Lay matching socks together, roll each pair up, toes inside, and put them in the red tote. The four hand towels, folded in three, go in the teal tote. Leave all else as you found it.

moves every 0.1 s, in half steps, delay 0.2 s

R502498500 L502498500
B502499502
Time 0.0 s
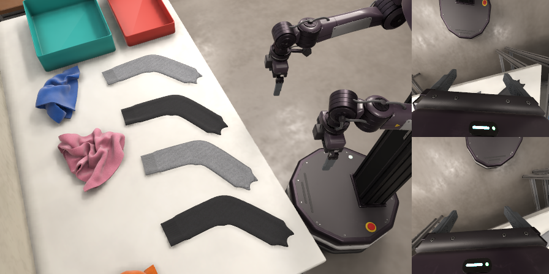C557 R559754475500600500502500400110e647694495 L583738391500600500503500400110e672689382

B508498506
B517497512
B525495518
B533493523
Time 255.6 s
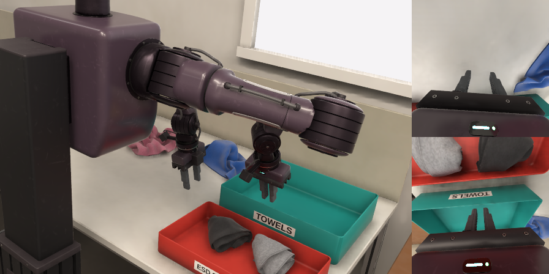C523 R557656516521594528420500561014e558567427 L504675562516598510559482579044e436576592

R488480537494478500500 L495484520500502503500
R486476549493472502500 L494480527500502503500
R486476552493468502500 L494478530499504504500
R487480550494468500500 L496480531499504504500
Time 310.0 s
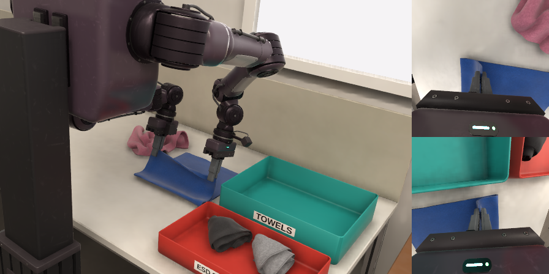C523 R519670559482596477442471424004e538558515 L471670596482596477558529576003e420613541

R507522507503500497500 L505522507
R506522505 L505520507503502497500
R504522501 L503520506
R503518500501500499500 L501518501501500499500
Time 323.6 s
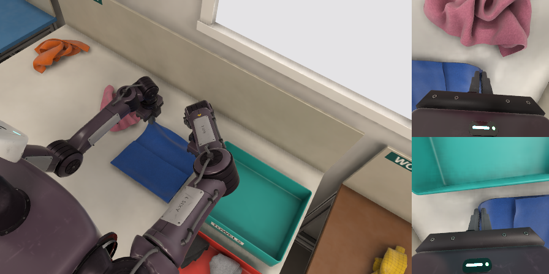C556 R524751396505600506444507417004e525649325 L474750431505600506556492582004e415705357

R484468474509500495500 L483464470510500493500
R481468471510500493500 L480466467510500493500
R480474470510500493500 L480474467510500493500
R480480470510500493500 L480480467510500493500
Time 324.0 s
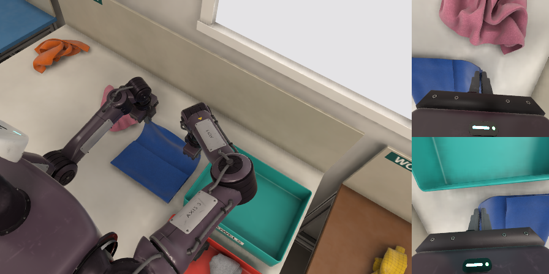C556 R522744391509599513445515418004e534643319 L471742425509599513555484582004e412710350

R481486468510498493500 L476484465510498493500
R480488467512498492500 L474488464510498490500
R477490467512500492500 L476490462512500492500
R476492465512500492500 L476492462512500492500
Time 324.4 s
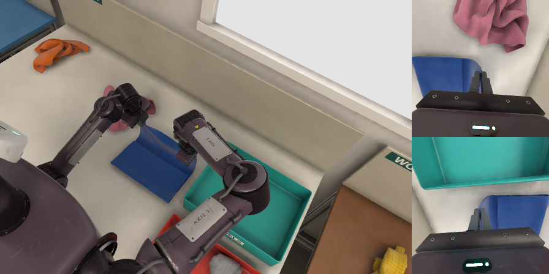C556 R517740384514597521447525419004e540640312 L466738418514597521553475581004e406715341

R477496464512500492500e509496489 L474496464512500492500
R477500464512500492500e504496496 L476500462512500492500
R478506465512500492500 L476506462512500492500
R478510465512498492500 L474512464512498492500
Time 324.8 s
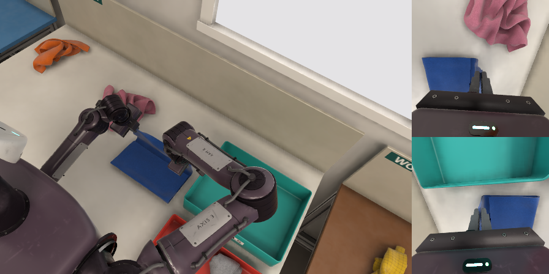C556 R512739376520593530449536422004e543638308 L460737409520593531551463578004e393718329

R480514467512498492500 L477516464512498492500
R480516470512500492500 L478518465512500492500
R481520471512500492500 L478522468510500493500
R481522474510498493500 L481526471510500493500
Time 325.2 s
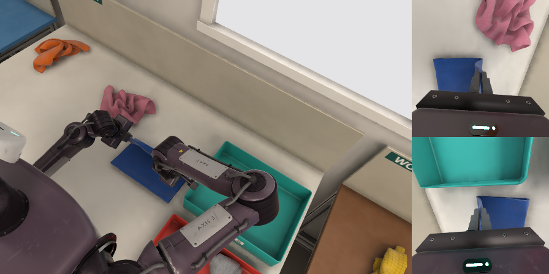C556 R508742369524590537451545425004e544640307 L456740402524589538548455575004e381718324

R482526475510498493500 L482530473510500493500
R485528475510500493500e488520514 L484530474510500493500
R489528480510500493500 L488530478509500492500e432462542
R491526487509500495500 L491530484507500493500
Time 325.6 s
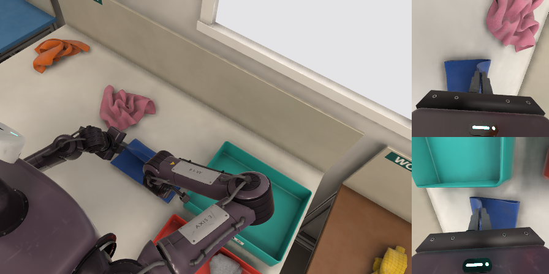C556 R504747364529585544454553428004e543644309 L452746396528585545546447571004e360713327

R495524489 L495528489
R499522493501500499500 L496526493
R499522493 L497524494
R497518494 L499522496
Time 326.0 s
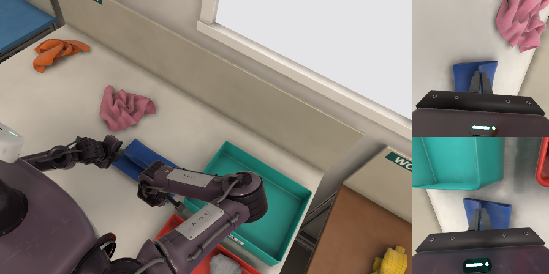C556 R503753361531582548456557431004e541649311 L450752393531582548544443569004e348705335

R497514497 L499518496
R500510497500498500500 L499512496
R500504497
hold
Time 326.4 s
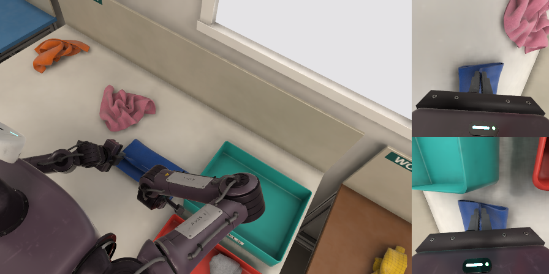C556 R502757361531582548456557431004e540652312 L450757392531582548544443569004e347704336

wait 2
R500498500
R500498503
R500498503501500499500
hold
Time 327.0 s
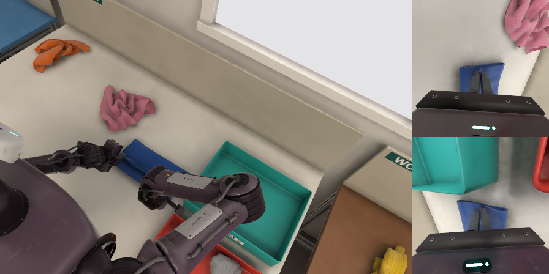C556 R502757361531582548456557430004e540651312 L450757392531582548544443569004e347704337

hold
R501498499500500500518 L500500500500498500518
hold
L500498497503500500500
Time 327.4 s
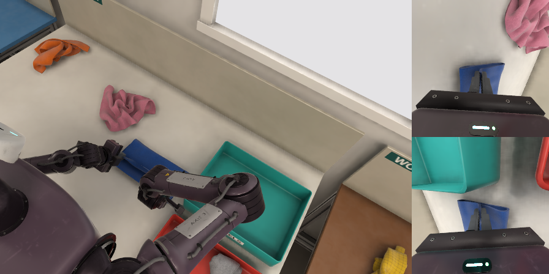C556 R502757361531582548457557430004e540652312 L450757392531582548544443569004e347704337

R499500499 L500498497
hold
hold
hold
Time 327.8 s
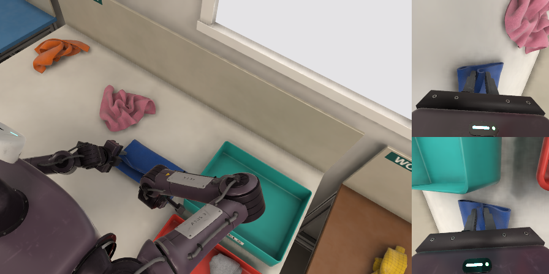C556 R503757362531582548456557430022e540651312 L450757392531582549544442569022e347704338

hold
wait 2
Le496490525
Le491478549
Le493472556
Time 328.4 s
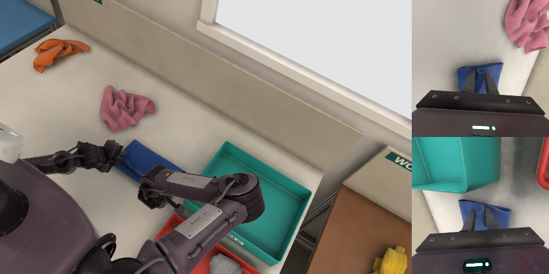C556 R502757362531582548457557430022e540652312 L450757392531582549544442569022e347704338

Le494472555
Le498472554
Le501472551
Le504472548
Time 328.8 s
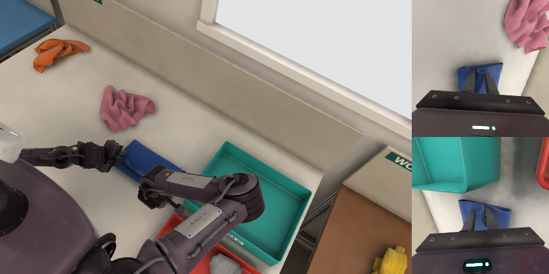C556 R502757362531582548457557430022e540652312 L450757392531581549544442569022e345698350

Le507472545
Le509472541
Le510472540
Le513474540
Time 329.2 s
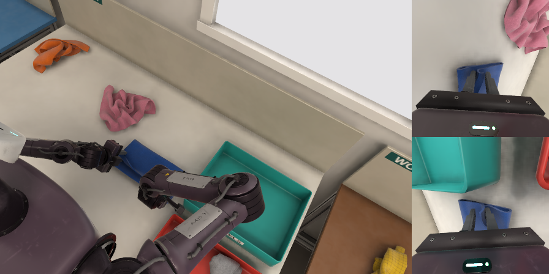C556 R502757362531582548457557430022e540652312 L450757392531581549544442569022e345691361

Le514474539
Le514474536
Le516472534
Le517472533
